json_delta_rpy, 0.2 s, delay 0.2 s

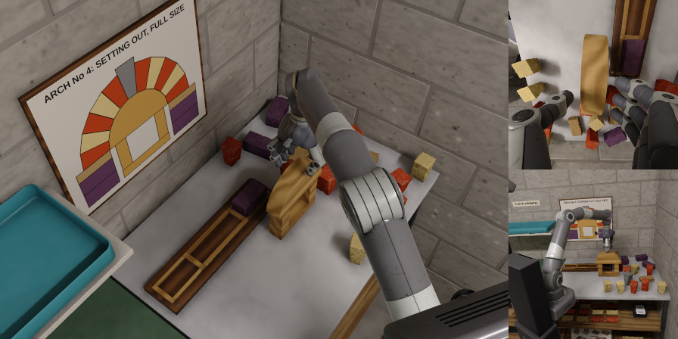R 693 -3 276, 0 0 -100, 88 47 0, 64, tips 0 -44 176, 30 43 178, 0 43 178, -30 43 178. Base. Camera -118 476 1376, 59 -25 -77, -40 -92 -1

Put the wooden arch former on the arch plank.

{"arm": {"position": {"x": 0.2, "y": 0.1, "z": -7.5}}}
